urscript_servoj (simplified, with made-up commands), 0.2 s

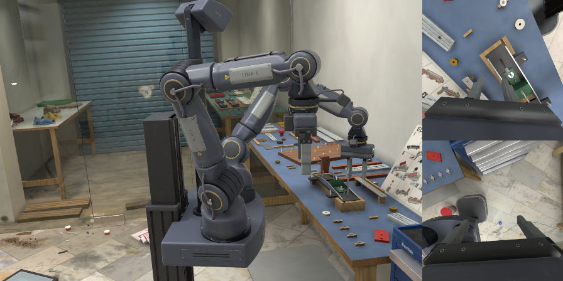R joints 21 -13 9 92 -18 96 -15, 289 -369 1213, 0 0 -100, 0 -100 0, 110. L joints -5 35 -1 86 -22 62 -100, 521 207 977, 0 -1 -100, -90 43 0, 41. Torso joints 533. Base. Camera 228 -1295 1499, -16 96 -24, 99 15 -6
right: servoj([0.3714, -0.2300, 0.1560, 1.6067, -0.3082, 1.6792, -0.2645])
right: rq_move(0)
left: servoj([-0.0815, 0.6143, -0.0134, 1.5088, -0.3846, 1.0744, -1.7474])
left: rq_move(160)
set_torso([0.533])
set_base([0.000, 0.000, 0.0000])

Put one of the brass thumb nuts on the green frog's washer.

right: servoj([0.3715, -0.2317, 0.1552, 1.6073, -0.3075, 1.6797, -0.2656])
left: servoj([-0.1155, 0.6832, -0.0243, 1.3902, -0.3654, 1.1287, -1.6565])
set_base([0.000, 0.000, 0.0001])
